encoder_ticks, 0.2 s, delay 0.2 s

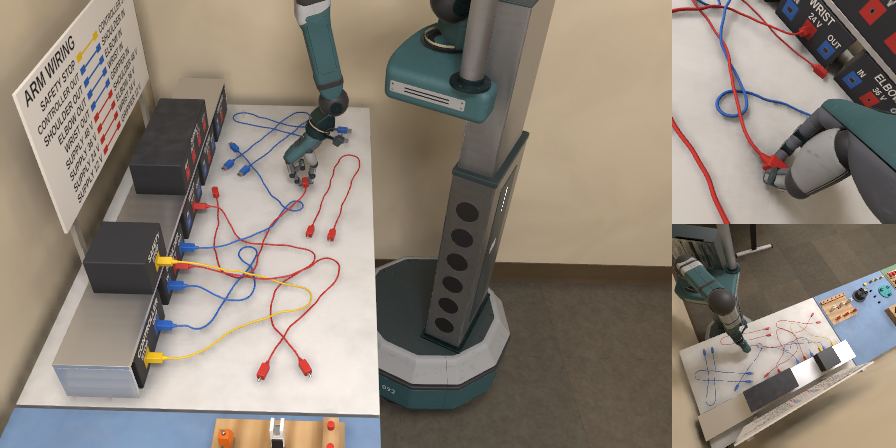R joints -42 64 128 -40 6, 316 259 819, -15 -6 -99, 78 61 -16, 4, tips 16 32 124, 16 58 126, 7 45 63. Torso joints 798. Base. Camera -398 1348 1814, 37 -65 -66, -86 -50 1
1566,2777,3507,1590,2112,4,16,32,124,16,58,126,7,45,63,798,0,0,2048

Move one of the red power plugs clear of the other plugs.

1566,2777,3507,1589,2112,20,15,21,124,16,71,125,7,42,67,798,0,0,2048
